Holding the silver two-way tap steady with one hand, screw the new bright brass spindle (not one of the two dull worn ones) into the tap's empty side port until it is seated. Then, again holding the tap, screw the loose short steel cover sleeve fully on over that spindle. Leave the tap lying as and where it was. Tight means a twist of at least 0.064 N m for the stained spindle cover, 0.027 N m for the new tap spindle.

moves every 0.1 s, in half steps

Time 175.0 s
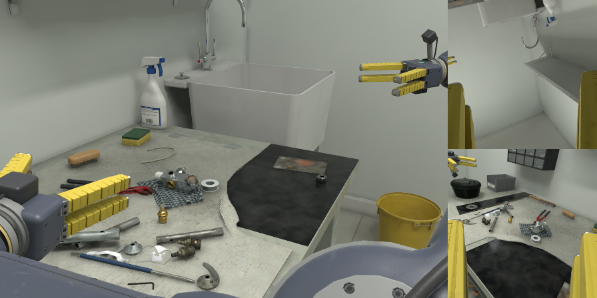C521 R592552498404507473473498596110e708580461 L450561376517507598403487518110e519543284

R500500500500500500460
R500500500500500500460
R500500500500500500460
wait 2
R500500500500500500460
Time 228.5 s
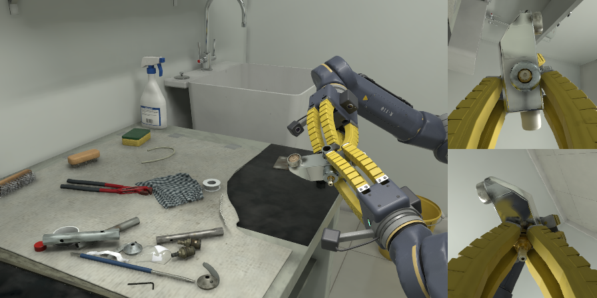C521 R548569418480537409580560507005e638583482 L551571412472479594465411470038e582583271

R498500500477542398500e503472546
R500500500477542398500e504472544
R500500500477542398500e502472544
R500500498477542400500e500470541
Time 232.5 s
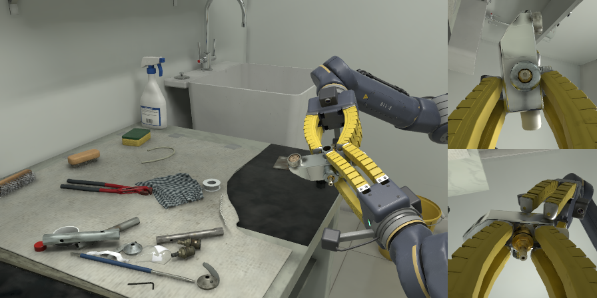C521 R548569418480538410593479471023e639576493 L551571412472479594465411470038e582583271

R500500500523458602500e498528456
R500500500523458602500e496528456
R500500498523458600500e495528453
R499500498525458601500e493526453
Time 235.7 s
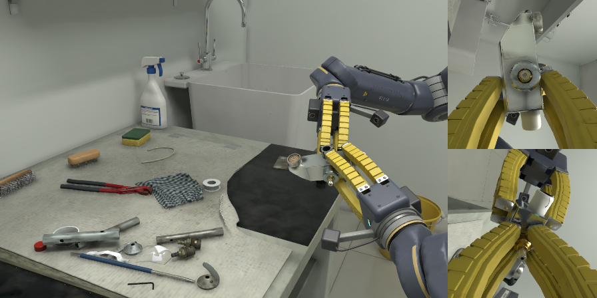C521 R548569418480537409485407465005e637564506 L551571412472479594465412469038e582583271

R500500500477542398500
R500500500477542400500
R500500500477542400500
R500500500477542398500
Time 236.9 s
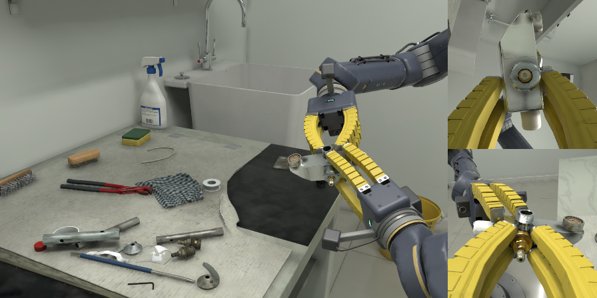C521 R548569418480537409409528532020e631546520 L552571412472479594465411470038e582583271

hold
R502500500502498507500
R502500500508486533500
R501500502514474563500
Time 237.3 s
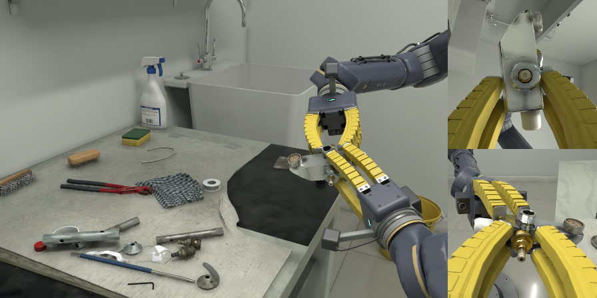C521 R548569418480538410407523530023e632547519 L551571412472479594465411470038e582583271

R500500502519466585500
R500500502522460596500
R500498500523458600500e511542470
R500500500523458600500e512544468
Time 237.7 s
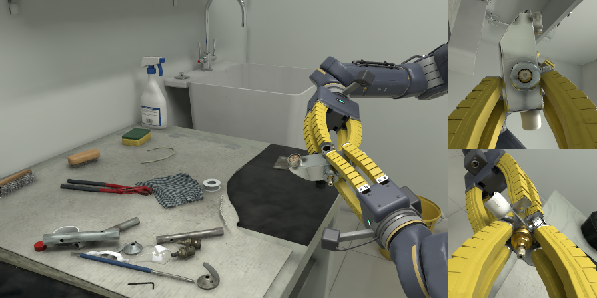C521 R548569418480537409414449498023e635555514 L551571412472479594465411470038e582583271

R500500498523458602500e510540467
R499500498523458602500e508538469
R500500500525458601500e508536467
R500500500525458601500
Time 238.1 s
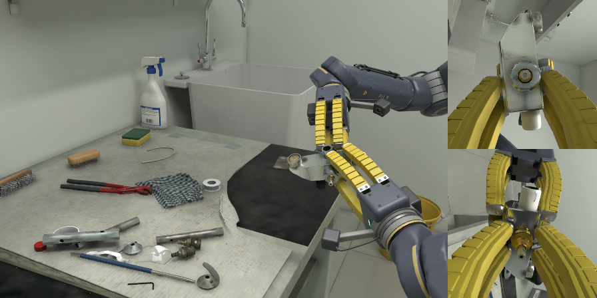C521 R548569418480538409478408467023e637563507 L551571412472479594465411470038e582583271

R500500500523458602500
R500500500523458602500
R500500498523458600500e504536460
R500500498525458601500e502536457
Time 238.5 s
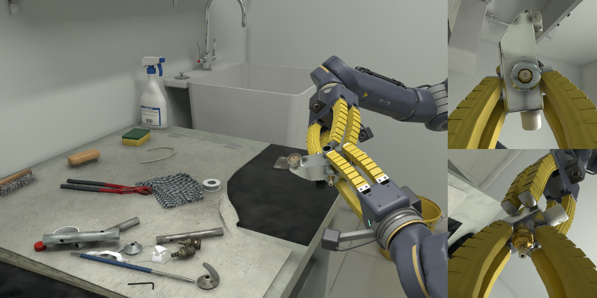C521 R548569418480537409557429458023e638571499 L551571412472479594465411470038e582583271

R500500498523458600500e502534457
R500500500523458602500e500532459
R498500500523458602500e500530457
R500500500523458602500e498528456
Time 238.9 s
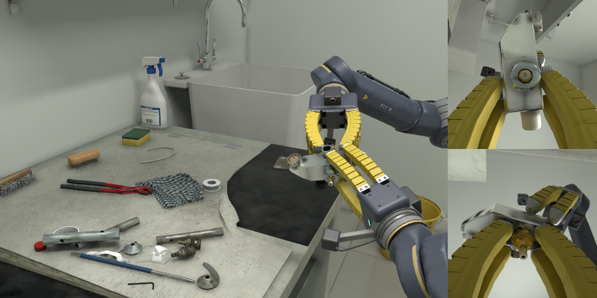C521 R548569418480537409598499478023e639578490 L551571412472479594465411470038e582583271

R500500500523458600500e496528456
R500500498525458601500e495526453
R500500498524458603500e493526451
R500500500522460598500e493524453
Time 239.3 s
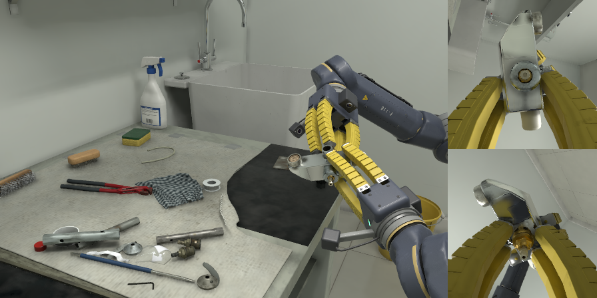C521 R548569418480538409571569513023e638584480 L551571412472479594465411470038e582583271

R499502498519466581500e493518459
R499502496514474561477e493514468
R499502496508486533500
R500500500503496511500
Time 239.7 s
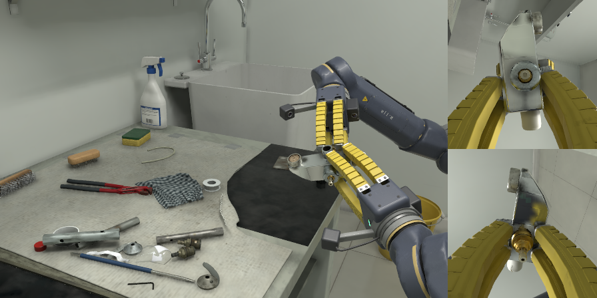C521 R548569418480538409529590531021e636587473 L551571412472479594465411470038e582583271

hold
hold
hold
hold
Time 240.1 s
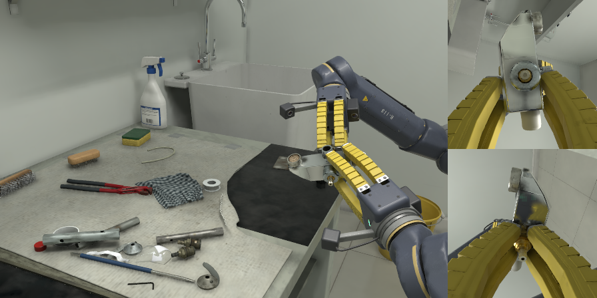C521 R548569418480538410528591532005e637587473 L551571412472479594465411470038e582583271

hold
R499500498492514467500
R499500498485528435500
R500500500480536413500e507482541
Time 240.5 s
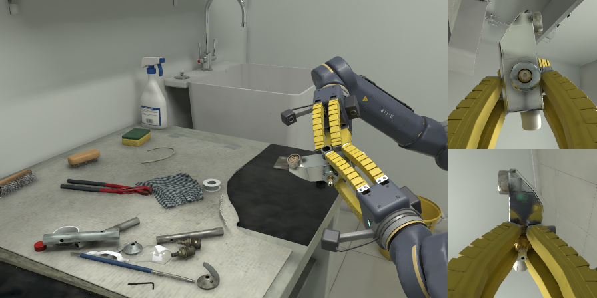C521 R548569418480537410545586525004e637585477 L551571412472479594464412470038e582583271

R500500500478540404500e505480540
R500500498477542400500e504476544
R500500498477542398500e503474546
R500502498477542400500e502472544
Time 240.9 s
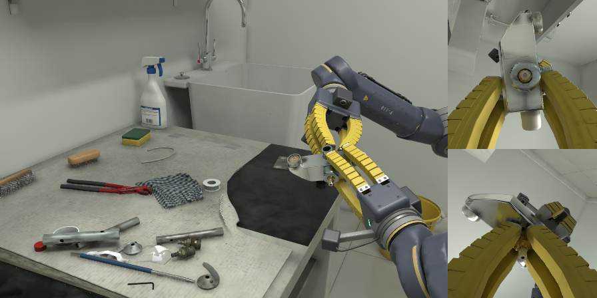C521 R548569418480538410596525489004e638580486 L551571412472479594465412470038e582583271

R499500498477542400500e502472544
R500500498476542397500e500470543
R500500498476542397500e498470541
R500502498477542398500e497470538
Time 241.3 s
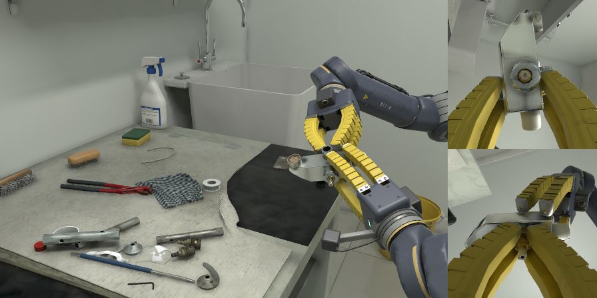C521 R548569418480537409577449462003e638574496 L551571412472479594465412470038e582583271

R499500498477542398500e495468538
R499500498477542398500e495466538
R500500498477542400500e493466535
R500500498477542400500e494466534
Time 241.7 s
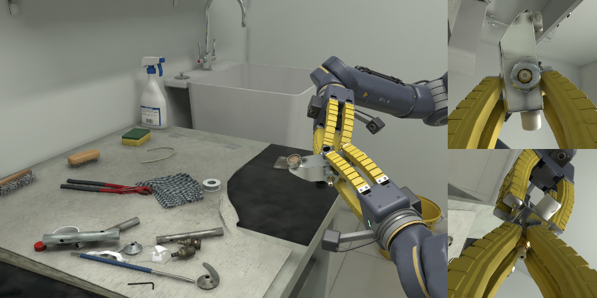C521 R548569418480538410506408460003e637566504 L551571412472479594465412470038e582583271

R499500498476542397500e492466531
R499500498476542397500e491464531
R500500498477542400500e489464530
R500500498477542400500e489464528
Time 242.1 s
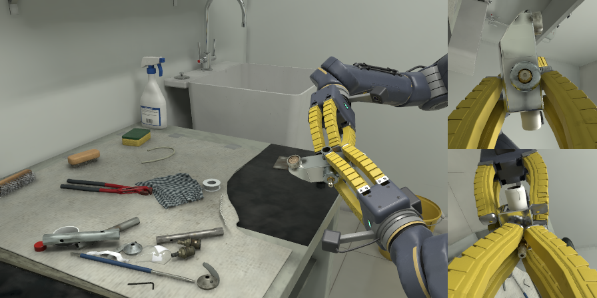C521 R548569418480537410431429486000e636558512 L551571412472479594464412470038e582583271

R499500496476542397500e486464525
R499500496476544395500e484462525
R499502496479542400500
R499502498481534417500
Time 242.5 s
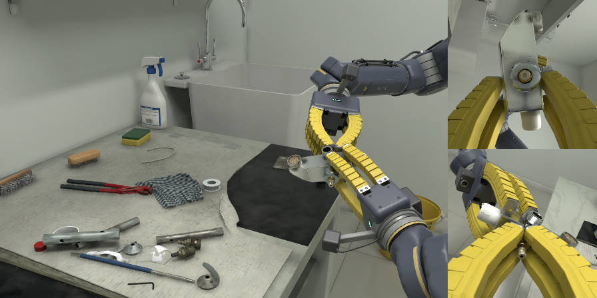C521 R548569418480538410402488517000e633550517 L551571412472479594464412470038e582583271

R499500498484526439500
R499500496492514465500
hold
hold
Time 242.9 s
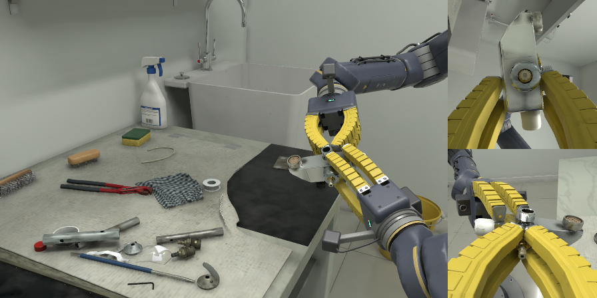C521 R548569418480538410409527531000e632546519 L551571412472479594464412470038e582583271

hold
R499500498500500500535
hold
hold
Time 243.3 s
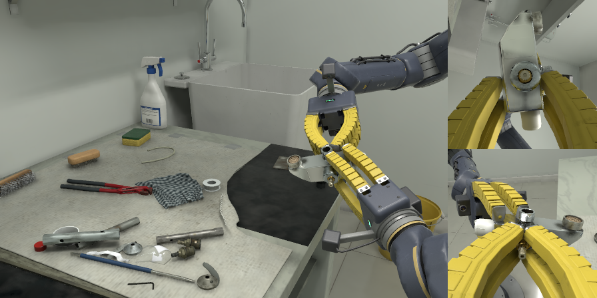C521 R548569418480538410409527532000e632546520 L551571412472479594464412470038e582583271

hold
hold
R500500498
hold
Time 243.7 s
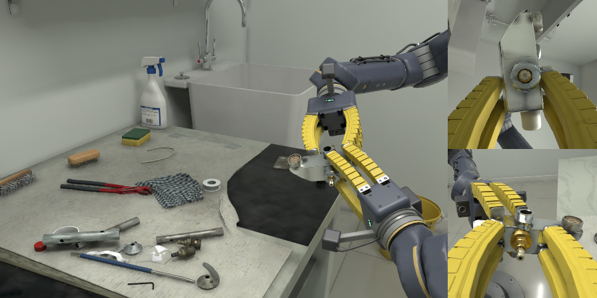C521 R548569418480537410409527532041e632546519 L552571412472479594465412470038e582583271

hold
hold
hold
R502496509
R505492520
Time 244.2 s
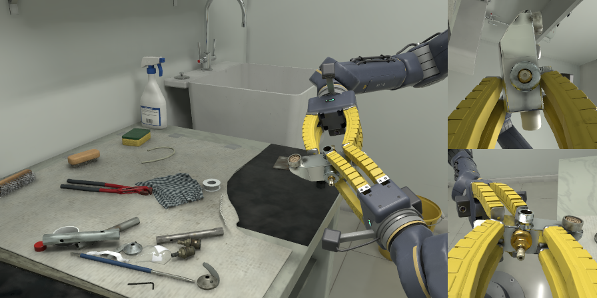C521 R548569418480537409409528532041e632546520 L552571412472479594465412470038e582583271

R510486542503498505500
R514486559507494512500
R517498572520484529500
R518512578534472547500
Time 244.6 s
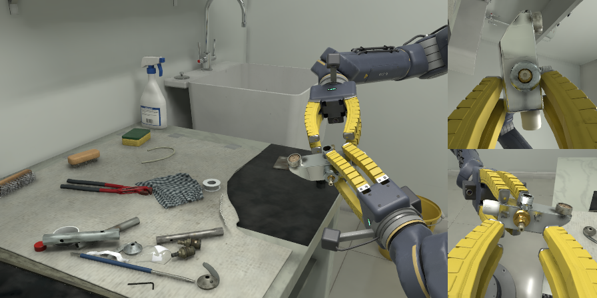C521 R551567430480542411405515528042e638541524 L551571412473479594465411470038e582583271

R519526585544458564500
R518538587552446572500
R520544587554438573500e521490507
R520542587555432571500e519494505
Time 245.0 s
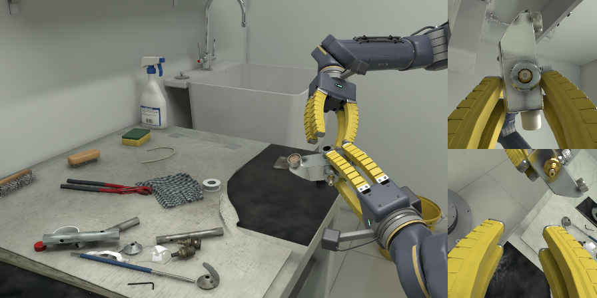C521 R554573447484560422406467494042e644537527 L551571412472479594465411470038e582583271

R520542587554426565500
R518540587553420560500
R518542587551416553500
R521542590550412549500
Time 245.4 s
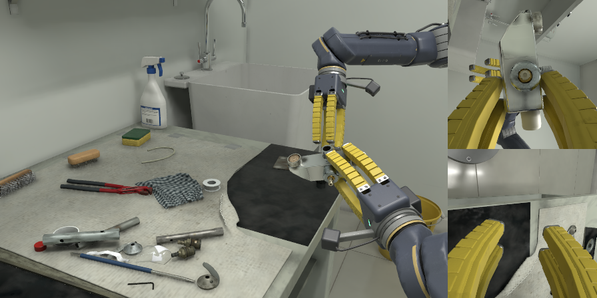C521 R559583468489582445460445427042e648535529 L551571412472479594465411470038e582583271

R520542589547408542500
R520542587547404534500e507504498
R520540587545402527500e505508497
R520540589544400523500
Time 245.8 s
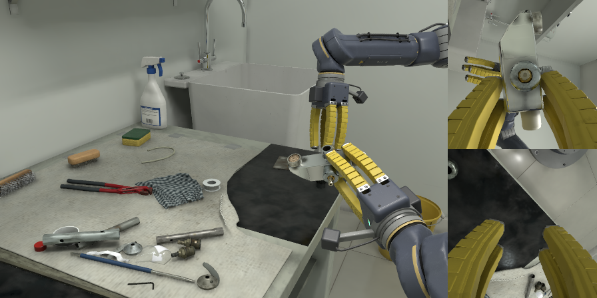C521 R564592488495595469535473410042e650535529 L551571412472479594465411470038e582583271

R518542587541400516500
R518542580539404507500
R515544565532422504500
R510544546522444501500
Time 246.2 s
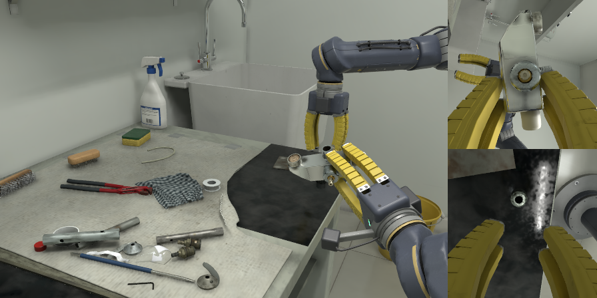C521 R567601505499600494587498450042e652537528 L551571412472479594465411470038e582583271

R505536524513470499500
R501524506506488499500
R502514500
hold
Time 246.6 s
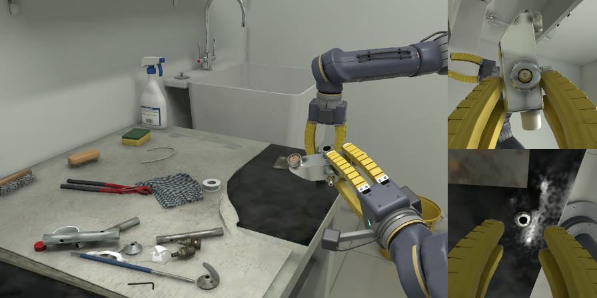C521 R568607508500600500593500463042e652540527 L551571412472479594465411470038e582583271

R500500500
hold
R500502500
R500512498
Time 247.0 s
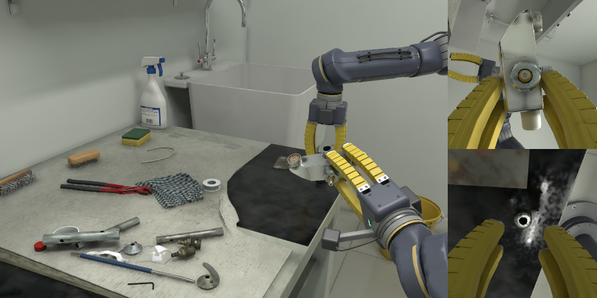C521 R568607508500600500593500463042e652540527 L551571412472479594465411470038e582583271

R500526498e501520488
R500542498
R500554498
R501554496
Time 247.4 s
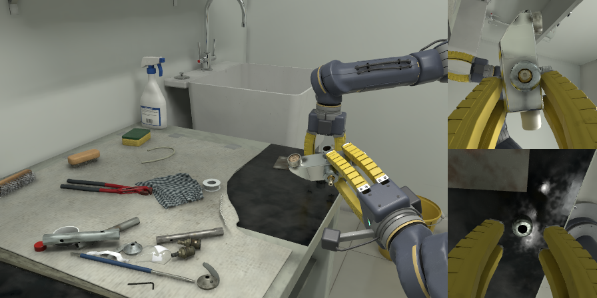C521 R568615508500600500593500463042e652545524 L551571412472479594465411470038e582583271

R500546498
R500532500
R500520500
R500510500
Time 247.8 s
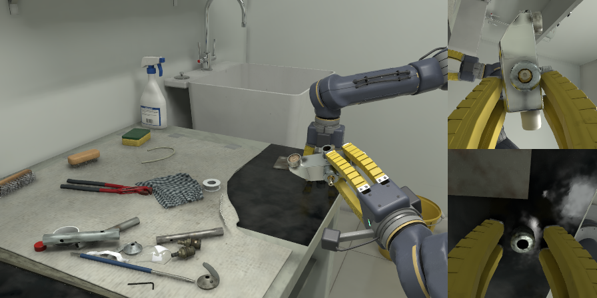C521 R568623508500600500593500463042e652548521 L551571412472479594465411470038e582583271

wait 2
R500500500500500500460
R500500500500500500460
R500500500500500500460
hold
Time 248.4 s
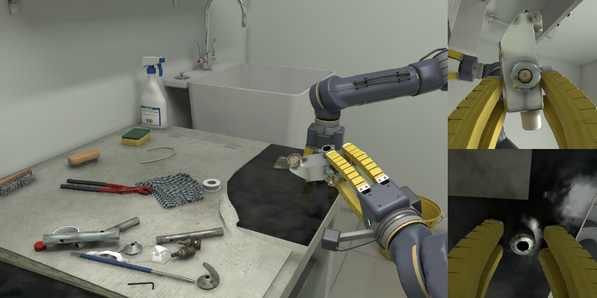C521 R568623508500600500593500463042e652549521 L551571412472479594465411470038e582583271

hold
R500500500500500500466
hold
hold
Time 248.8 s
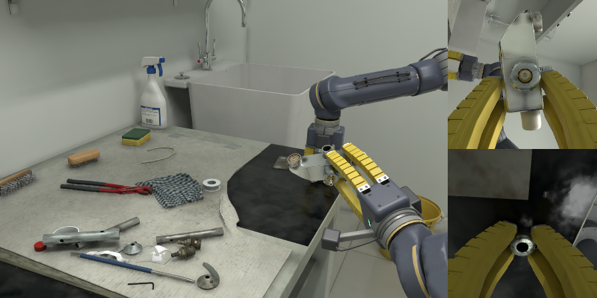C521 R568623508500600500593500463014e652549521 L551571412472479594465411470038e582583271

hold
hold
hold
hold
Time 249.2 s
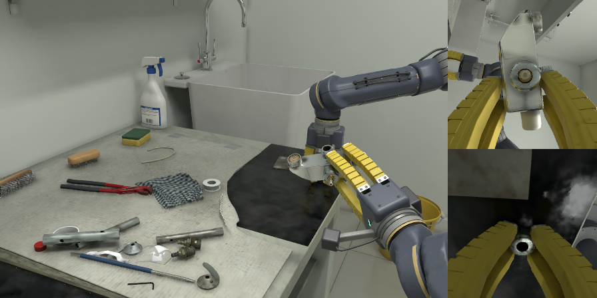C521 R568623508500600500593500463012e652549521 L551571412472479594465411470038e582583271

hold
R500488500
R500474498
R499452494496494501500
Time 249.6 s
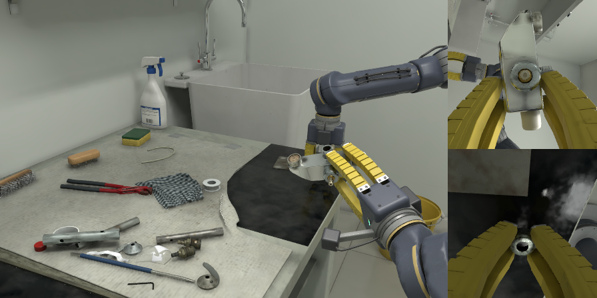C521 R568619507500600500593500463012e652547522 L551571412472479594465411470038e582583271

R496434483491484504500
R488422456479462509500
R484422430468438515500e506484510
R479422408459420525500e506500501
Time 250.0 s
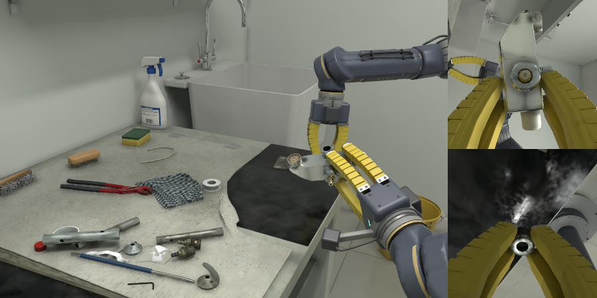C521 R566603496494598481600505497012e653542525 L551571412472479594465411470038e582583271

R476424393454410536500
R474422389455408549500
R474422389457410558500
R474422387459416566500e496552466
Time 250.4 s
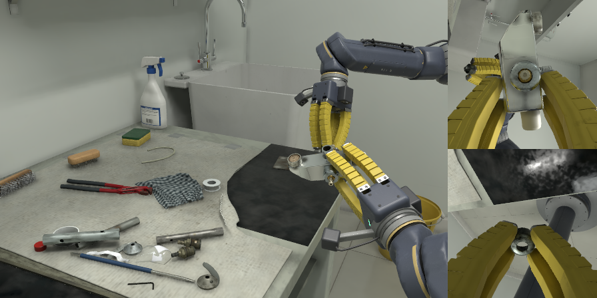C521 R561588475486585449579540547012e653545523 L551571412472479594465411470038e582583271

R474422387459422575500e491568453
R475422389462430581500e488578439
R475422391465438586500e481586427
R477430398468450583500
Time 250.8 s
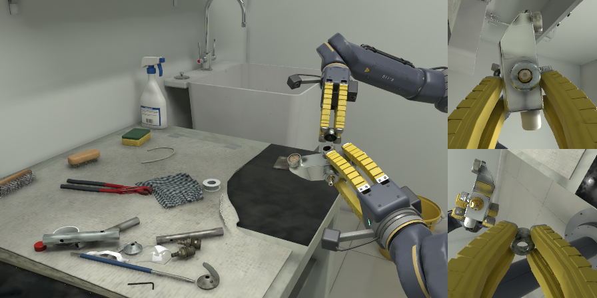C521 R556571452480557420511582556012e650561511 L551571412472479594465411470038e582583271

R479442408472462572500
R483466428482478549500
R488488450490490526500
R493500469495496511500
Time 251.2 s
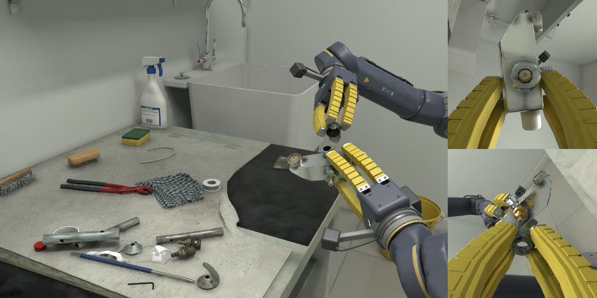C521 R552563436478536409468585541012e645573498 L551571412472479594465411470038e582583271

R496504485
R498502493
hold
hold
hold
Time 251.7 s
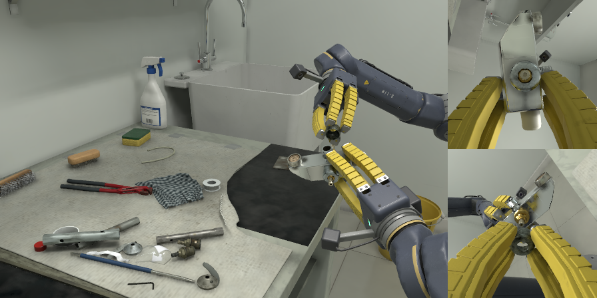C521 R552563434478535409467585541012e644575496 L551571412472479594465411470038e582583271

R499502496
R498504489
R496508481
R496510474
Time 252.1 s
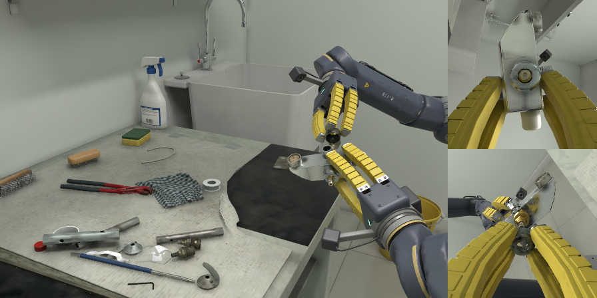C521 R551565431478535409467585541012e644576494 L551571412472479594465411470038e582583271

R494510472500502500500
R494510472
R494510472
R494510474
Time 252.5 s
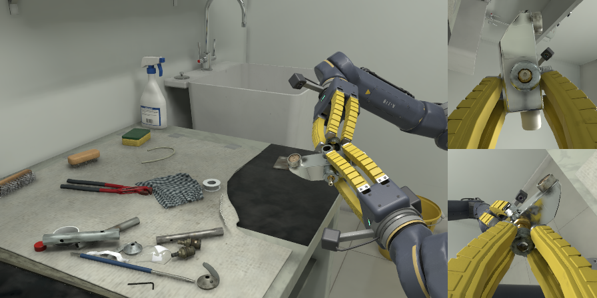C521 R550567424478535409467585541012e642578490 L551571412472479594465411470038e582583271

R495508480e493512478
R497504489
R499502494
hold
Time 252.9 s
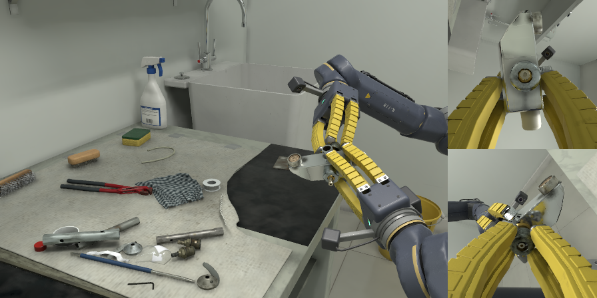C521 R549568422478535409468585541012e641580487 L551571412472479594465411470038e582583271

hold
R498500500
hold
R500500500
hold
R499502496
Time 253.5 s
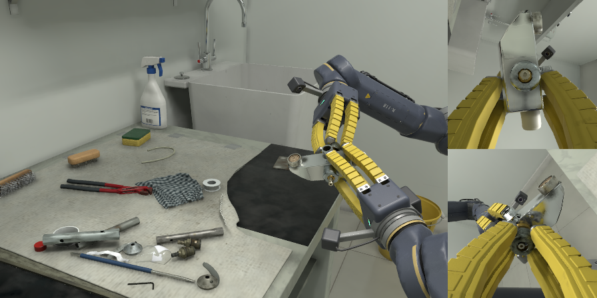C521 R549568422478535409468585541012e641580487 L551571412472479594465411470038e582583271

R498504489502500500500
R499504487
R498502491
R498502493
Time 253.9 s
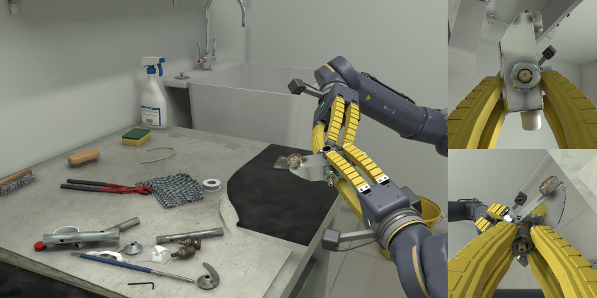C521 R549568420477536409467585542012e641581486 L551571412472479594465412470038e582583271

R496502493
R496502493
R497504495
hold
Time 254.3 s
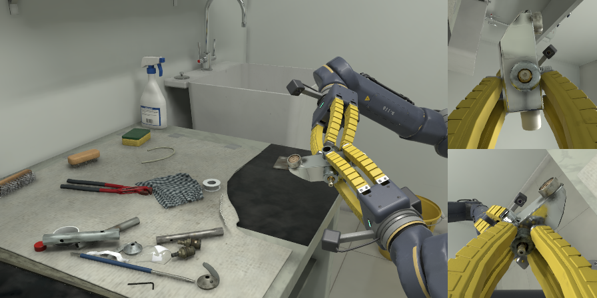C521 R548569419478536409467585542012e640581485 L551571412472479594465412470038e582583271

R502504499
hold
R503502497
hold
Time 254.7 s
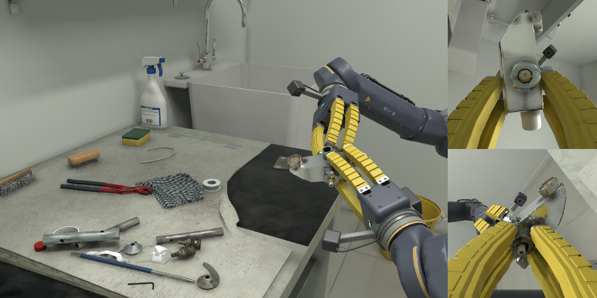C521 R549569419477536409467585542012e641581485 L552571412472479594465411470038e582583271

R503502497
R503500497
hold
R501498496
